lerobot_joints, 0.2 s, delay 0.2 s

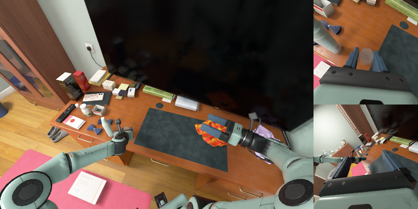R joints 37 -21 -36 132 69 87 67, 186 -366 341, 89 44 -12, 37 -85 -39, 94. L joints 2 43 36 112 54 -39 98, 460 -58 98, 67 -28 -68, -39 -92 -1, 42. Torso joints 285. Camera 24 -36 805, 57 -30 -76, -47 -88 0
{"right_j1.pos": 36.6, "right_j2.pos": -20.6, "right_j3.pos": -36.5, "right_j4.pos": 131.5, "right_j5.pos": 68.8, "right_j6.pos": 87.2, "right_j7.pos": 67.2, "right_grip.pos": 100, "left_j1.pos": 2.1, "left_j2.pos": 43.2, "left_j3.pos": 36.2, "left_j4.pos": 112.4, "left_j5.pos": 53.7, "left_j6.pos": -39.3, "left_j7.pos": 97.7, "left_grip.pos": 45, "t1.pos": 285.4}

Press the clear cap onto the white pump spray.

{"right_j1.pos": 36.6, "right_j2.pos": -20.6, "right_j3.pos": -36.4, "right_j4.pos": 131.5, "right_j5.pos": 68.8, "right_j6.pos": 87.2, "right_j7.pos": 67.2, "right_grip.pos": 100, "left_j1.pos": -0.1, "left_j2.pos": 29.7, "left_j3.pos": 36.6, "left_j4.pos": 106.4, "left_j5.pos": 83.7, "left_j6.pos": -32.4, "left_j7.pos": 72.5, "left_grip.pos": 39, "t1.pos": 285.3}
